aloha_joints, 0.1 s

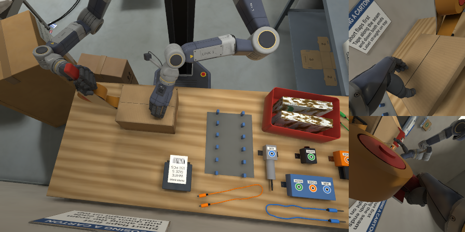R joints 73 44 -54 80 -57 77 16, 544 -293 324, 92 39 2, -39 92 0, 0, tips 23 60 109, 21 41 78, 5 33 75, -8 28 73, -18 29 76. L joints 16 70 -89 91 41 -66 53, 503 -58 165, 0 0 -100, -88 47 0, 65, tips 15 -9 125, 21 -89 126, 4 -91 125, -12 -94 122, -27 -95 107. Torso joints 642. Base. Camera 813 63 926, -32 -7 -94, -6 100 -5
[0.274, 1.224, -1.557, 1.585, 0.723, -1.156, 0.922, 0.68, 0.015, -0.009, 0.125, 0.021, -0.089, 0.126, 0.004, -0.091, 0.125, -0.012, -0.094, 0.122, -0.027, -0.095, 0.107, 1.279, 0.767, -0.947, 1.404, -0.995, 1.349, 0.272, 0.00, 0.023, 0.060, 0.109, 0.021, 0.041, 0.078, 0.005, 0.033, 0.075, -0.008, 0.028, 0.073, -0.018, 0.029, 0.076, 0.642, 0.000, 0.000, 0.000]

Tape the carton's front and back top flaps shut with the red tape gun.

[0.275, 1.220, -1.562, 1.582, 0.722, -1.154, 0.921, 0.77, 0.015, -0.003, 0.125, 0.021, -0.091, 0.126, 0.004, -0.092, 0.125, -0.012, -0.094, 0.122, -0.028, -0.095, 0.107, 1.271, 0.825, -0.985, 1.543, -1.082, 1.251, 0.398, 0.00, 0.028, 0.077, 0.096, 0.020, 0.038, 0.073, 0.005, 0.033, 0.071, -0.008, 0.028, 0.068, -0.016, 0.027, 0.072, 0.642, 0.000, 0.000, 0.000]
